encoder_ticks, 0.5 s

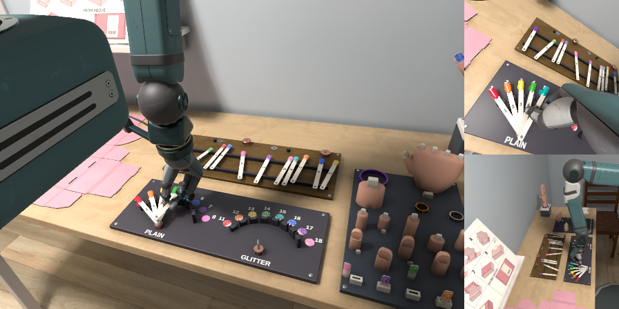R joints -5 70 123 -19 24, 341 51 836, -48 21 -85, 81 -26 -53, 0, tips 43 48 119, 20 47 120, 5 40 64. Torso joints 863. Base. Camera -45 -256 1273, 76 33 -56, 34 -93 -9
1993,2848,3449,1829,2323,0,43,48,119,20,47,120,5,40,64,863,0,0,2048

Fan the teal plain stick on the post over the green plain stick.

1999,2853,3449,1821,2335,0,41,49,119,20,46,120,5,40,64,863,0,0,2048
